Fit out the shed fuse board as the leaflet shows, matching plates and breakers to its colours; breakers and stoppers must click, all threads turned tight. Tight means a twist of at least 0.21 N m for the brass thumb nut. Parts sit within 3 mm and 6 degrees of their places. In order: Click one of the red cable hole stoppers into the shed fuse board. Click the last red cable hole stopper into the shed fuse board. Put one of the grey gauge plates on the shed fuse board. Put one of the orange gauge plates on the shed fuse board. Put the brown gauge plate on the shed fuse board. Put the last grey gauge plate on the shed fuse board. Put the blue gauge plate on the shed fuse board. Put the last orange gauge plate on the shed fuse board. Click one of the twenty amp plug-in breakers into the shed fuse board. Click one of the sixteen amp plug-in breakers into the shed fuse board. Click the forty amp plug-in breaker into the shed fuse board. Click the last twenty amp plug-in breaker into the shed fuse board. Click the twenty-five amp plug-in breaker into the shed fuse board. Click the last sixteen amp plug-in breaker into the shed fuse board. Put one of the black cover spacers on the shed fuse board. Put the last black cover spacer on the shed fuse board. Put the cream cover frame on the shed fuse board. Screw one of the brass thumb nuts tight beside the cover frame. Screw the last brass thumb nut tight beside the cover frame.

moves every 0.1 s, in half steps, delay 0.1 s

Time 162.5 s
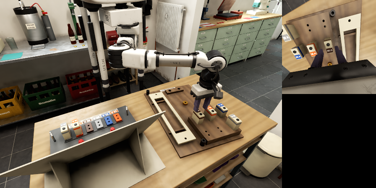C536 R567616378500600500405500470038e479561399

hold
R501514498
R501530498500498500500
R501538498
R502538501
R502534501
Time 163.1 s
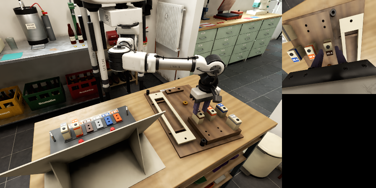C536 R567622378500600500405500469038e479564399

R500528500
R499516502
hold
hold
R501500498500500500462
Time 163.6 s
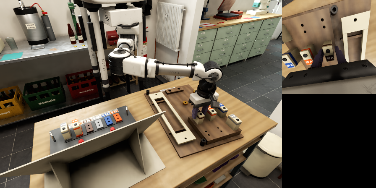C536 R567627378500600500405500469038e479567399

hold
R500500500
hold
hold
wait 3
R500484500e499484502
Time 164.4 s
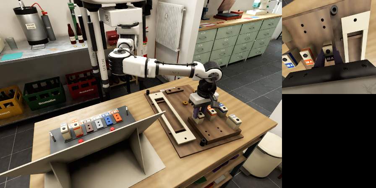C536 R567627378500600500405500469025e479567399

R500466500
R500456500
R494456499
R468456497
R437456495500498500500e442476508
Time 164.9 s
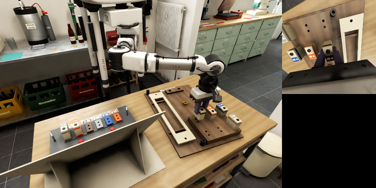C536 R566619378500600500405500469025e478563399

R412466492500496500500e419480512
R400478493502496501500e410488516
R396490491502496501500e408496522
R395494490502496501500e409500527
R394496492500496500500e411502533
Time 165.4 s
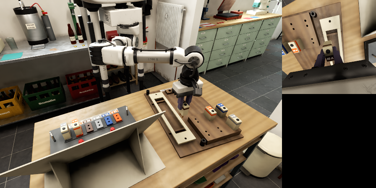C536 R544612376500600500406500467025e457559403

R394496492500496500500e414502536
R395496490502496501500e419502539
R395498490502496501500e423504543
R394500492499496502500e426506547
R394496492499496502500e429506549
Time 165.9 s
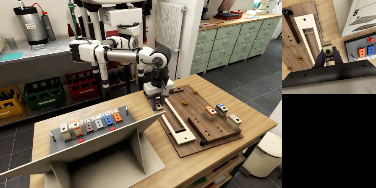C536 R515611374500600501407501463025e434560413

R396496491500496500500e436504550
R395498490502496501500e439504552
R395498490502496501500e445506553
R395496490500496500500e449506555
R394496492499496502500e454506553
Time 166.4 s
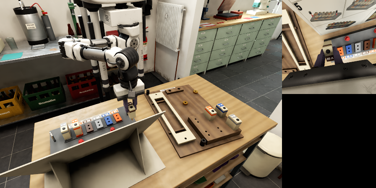C536 R486610371500600501409500459025e416561428

R394496492499496502500e458504550
R394500492500496500500e463506549
R395502490500496500500e469506547
R396508491e473510543
R403512492499496502500e476510537
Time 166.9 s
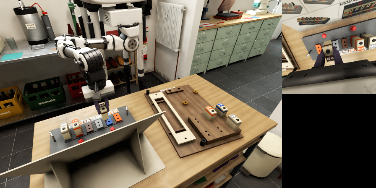C536 R457610369500600501410500456025e405563442

R426524495e483514527
R453530496e490516515
R477520497e496510507
hold
hold
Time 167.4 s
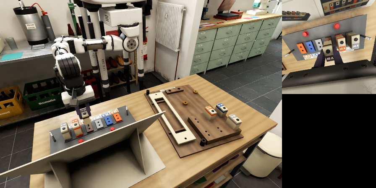C536 R440615367500600500411500454025e401567448

hold
R500510500
R500518500
R500520500
R501518498
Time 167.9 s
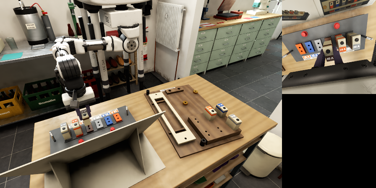C536 R440617368499600500411500454025e401568448

R500524500
R500530500
R500530500
R500526500
R500520500
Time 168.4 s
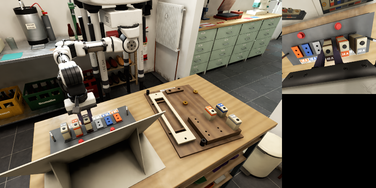C536 R440624368499600500411500454025e401572448

R500520500e499504502
R500526500
R500532500
R500534500
R500532500
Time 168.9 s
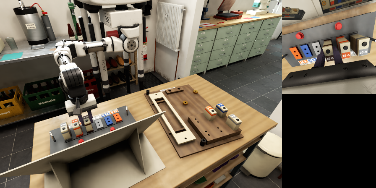C536 R440625368499600500411499454025e401572448

R500518500
R500504500
R500498500
R500494500
R500492500
hold
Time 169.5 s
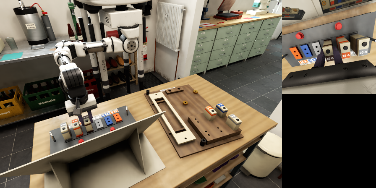C536 R440625368499600500411499454025e401572449

hold
R500496500501500498510
R500500500501500498508
hold
hold
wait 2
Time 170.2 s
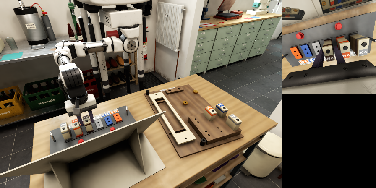C536 R440625368500600500411500454033e401572448

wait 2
R500478500
R502454501e503470499
R504432502e504458497
R511422501e508458493
R543438500e516466479
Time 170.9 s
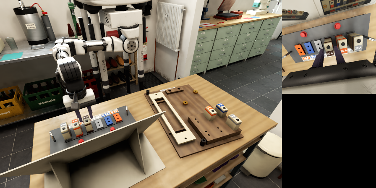C536 R441617368500600501411500454033e401568448

R580464501500502500505e523478465
R600482498500504500500e528484456
R606496501500504500500e532492451
R607502502e536494449
R608504500500504500500e541494447
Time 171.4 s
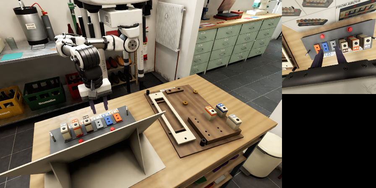C536 R461607368500600500410500456038e407561439

R606502499e547492445
R606502501501504498500e551494445
R607502502e555494445
R607504502500502500500e560496446
R606502501500504500500e564494446
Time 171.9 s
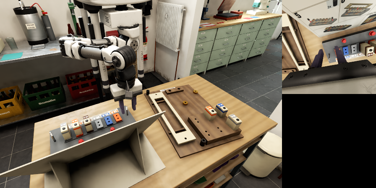C536 R490608368500600501409500459038e420559424

R606502501e567494449
R607502502e572496452
R608502500500504500500e578496455
R606502499e582496459
R606502501498504499500e584498465
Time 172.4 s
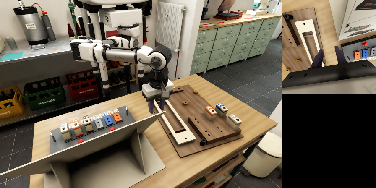C536 R519608368499600501408500462038e440558410

R607502502e586500468
R607502502501502498500e590500470
R606502501501504498500e593500476
R606504501e595502482
R607504502498502499500e600504486
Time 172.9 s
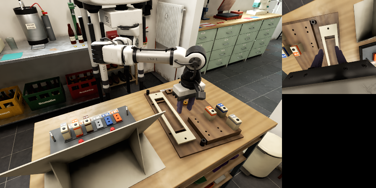C536 R548609368500600501406500465038e465557402

R607502502498504499500e603502493
R606502501e604504500
R606502499500502500500e607506506
R606504499500504500500e611506513
R606506501e612508522
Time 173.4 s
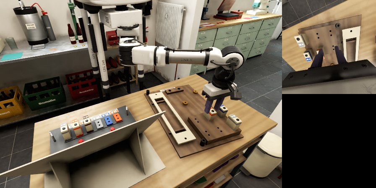C536 R577609368500600501406500467038e493559401

R603510502498502499500e614512532
R597514501498502499500e610516539
R568526499498502499500e578518532
R536536501498502499500
R511528497
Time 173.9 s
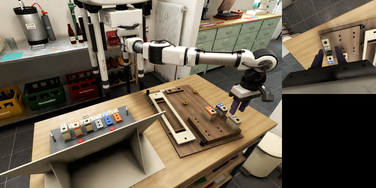C536 R603614369500600501405500470038e523563410

hold
hold
R500500500
R500502500
R500516500
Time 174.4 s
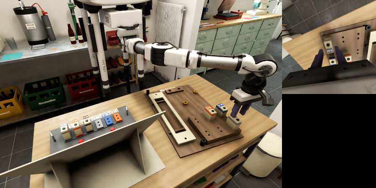C536 R604616369500600500405500470038e524564410

R500528500500498500500
R500536500
R500536500
R499532502
R499526502
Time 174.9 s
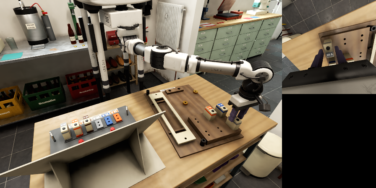C536 R604623369500600500405500469038e523568409

R500516500
hold
hold
R500498500500500500462
hold
hold
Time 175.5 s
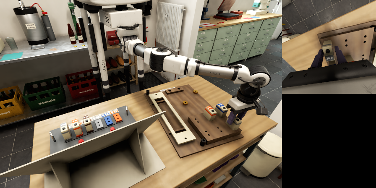C536 R604627369500600500405500469038e523570408

hold
hold
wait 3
R500484500
R500466500
R500456500
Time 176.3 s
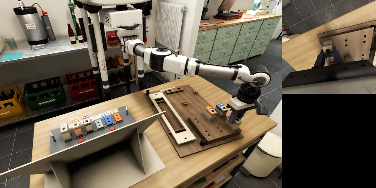C536 R604626369500600500405500469025e523569409

R495454502e496470500
R470448500e466464487
R441442501500498500500e430464475
R413456502e402474467
R400472502500496500500e388480469
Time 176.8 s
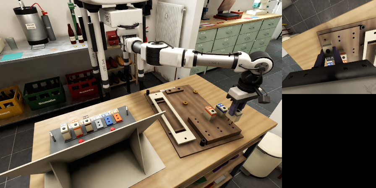C536 R595611369500600500405500468025e509560404

R393486503502496501500e382486475
R391494502502496501500e385492483
R389498501e387494491
R388500503502496501500e390498499
R390498504e393498505
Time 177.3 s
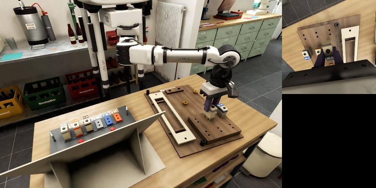C536 R569609370500600499406500466025e484558400

R390500504502496501500e395498511
R391500502e399500517
R391500502500498500500e401502525
R391500502500496500500e403502531
R388500503502496501500e407502535
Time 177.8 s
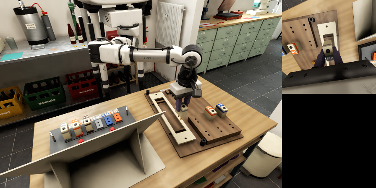C536 R540609371500600500407500463025e456557404

R390500504502496501500e410504539
R391500502e414506543
R391500502500498500500e419504548
R390502504502496501500e423506552
R390500504e428506555
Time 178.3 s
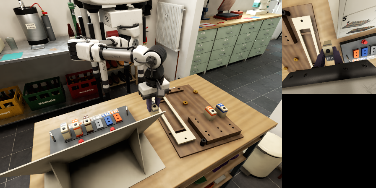C536 R510609371500600500408500460025e431559416

R391498502499496502500e432508557
R393498503499496502500e437508560
R393500503e444508561
R391502502502498501500e448510561
R391502502500496500500e451508560
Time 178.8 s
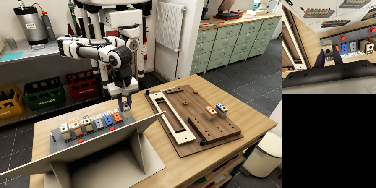C536 R480609372500600500410500457025e413561432

R392510504500496500500e455512560
R397516503e462514555
R422526502502498501500e474520541
R450530501e484516526
R477522501499498502500
